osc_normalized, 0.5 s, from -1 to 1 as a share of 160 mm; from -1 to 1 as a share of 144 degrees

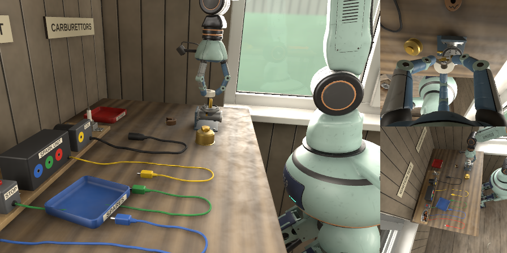R 298 -107 127, 1 1 -100, -60 -80 -2, 38, tips 0 -26 146, 24 14 146, -24 14 146. Base. Camera 403 728 325, -6 -93 -36, -100 5 4

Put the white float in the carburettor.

[-0.068, -0.109, -0.068, -0.001, 0.001, -0.013, 0.67, 0.000, 0.000, 0.000, 0.000, 0.000, 0.000, 0.000, 0.000, 0.000, 0.000, 0.000, 0.000]
